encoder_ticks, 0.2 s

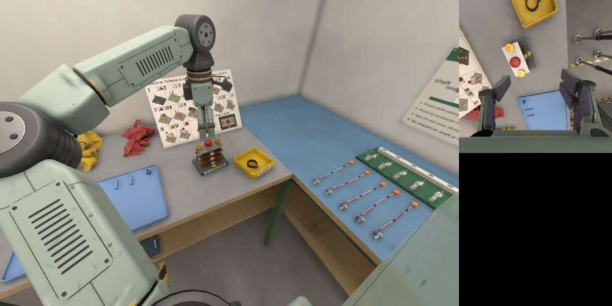R joints -24 117 75 89 63 103 36, 668 -219 1022, 0 0 -100, -95 30 0, 90. Torso joints 579. Base. Camera 228 -44 1317, 65 -39 -65, -52 -86 0
1770,3379,2906,3063,2760,3224,2460,90,579,0,0,2048

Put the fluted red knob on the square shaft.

done
